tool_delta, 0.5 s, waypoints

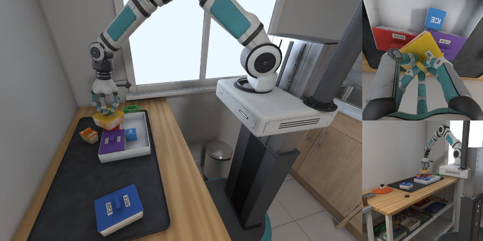R -337 377 653, -11 99 -11, -44 -15 -88, 26, tips 0 -30 144, 13 -4 145, 12 13 144, -11 11 144, -11 -3 146. Base. Camera 1428, 0 55 84, 100 -1 0

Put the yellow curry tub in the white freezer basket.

R581503495499509457485t500508497i477498486m482498493r517494492l521500486 B500500500
